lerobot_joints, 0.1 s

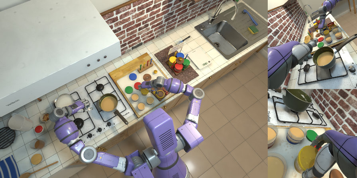R joints 105 58 -80 102 86 -56 -1, 544 -179 87, 0 0 -100, 71 70 0, 67, tips 15 4 124, 25 86 125, 6 86 125, -10 43 56. L joints 148 47 -119 46 -30 92 109, 558 332 301, 0 -10 -100, -31 95 -9, 0, tips 65 -95 80, 23 -80 105, 5 -84 111, -13 -79 106. Torso joints 439. Base. Camera 114 193 1411, 34 -20 -92, -51 -86 1
{"right_j1.pos": 105.2, "right_j2.pos": 57.6, "right_j3.pos": -79.7, "right_j4.pos": 101.8, "right_j5.pos": 86.0, "right_j6.pos": -55.9, "right_j7.pos": -1.3, "right_grip.pos": 70, "right_thumb_x.pos": 15.3, "right_thumb_y.pos": 3.7, "right_thumb_z.pos": 124.3, "right_index_x.pos": 25.3, "right_index_y.pos": 86.1, "right_index_z.pos": 125.3, "right_middle_x.pos": 6.4, "right_middle_y.pos": 86.0, "right_middle_z.pos": 125.5, "right_ring_x.pos": -9.9, "right_ring_y.pos": 42.6, "right_ring_z.pos": 56.1, "left_j1.pos": 148.4, "left_j2.pos": 47.0, "left_j3.pos": -119.4, "left_j4.pos": 45.9, "left_j5.pos": -30.1, "left_j6.pos": 91.8, "left_j7.pos": 109.4, "left_grip.pos": 0, "left_thumb_x.pos": 64.9, "left_thumb_y.pos": -95.2, "left_thumb_z.pos": 80.0, "left_index_x.pos": 22.8, "left_index_y.pos": -80.1, "left_index_z.pos": 104.7, "left_middle_x.pos": 4.9, "left_middle_y.pos": -84.0, "left_middle_z.pos": 110.8, "left_ring_x.pos": -13.3, "left_ring_y.pos": -78.5, "left_ring_z.pos": 105.8, "t1.pos": 439.4, "forward.pos": 0.0, "left.pos": 0.0, "turn_left.pos": 0.0}

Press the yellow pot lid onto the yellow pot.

{"right_j1.pos": 105.2, "right_j2.pos": 57.7, "right_j3.pos": -79.7, "right_j4.pos": 101.9, "right_j5.pos": 86.0, "right_j6.pos": -55.9, "right_j7.pos": -1.3, "right_grip.pos": 72, "right_thumb_x.pos": 15.3, "right_thumb_y.pos": 2.6, "right_thumb_z.pos": 124.3, "right_index_x.pos": 25.3, "right_index_y.pos": 88.1, "right_index_z.pos": 125.3, "right_middle_x.pos": 6.4, "right_middle_y.pos": 88.0, "right_middle_z.pos": 125.5, "right_ring_x.pos": -9.9, "right_ring_y.pos": 42.6, "right_ring_z.pos": 56.0, "left_j1.pos": 148.4, "left_j2.pos": 47.0, "left_j3.pos": -119.4, "left_j4.pos": 45.9, "left_j5.pos": -30.1, "left_j6.pos": 91.8, "left_j7.pos": 109.4, "left_grip.pos": 0, "left_thumb_x.pos": 64.9, "left_thumb_y.pos": -95.2, "left_thumb_z.pos": 79.9, "left_index_x.pos": 22.6, "left_index_y.pos": -80.6, "left_index_z.pos": 105.1, "left_middle_x.pos": 4.9, "left_middle_y.pos": -84.6, "left_middle_z.pos": 111.1, "left_ring_x.pos": -13.6, "left_ring_y.pos": -78.2, "left_ring_z.pos": 106.2, "t1.pos": 439.4, "forward.pos": -0.2, "left.pos": -0.1, "turn_left.pos": 0.0}
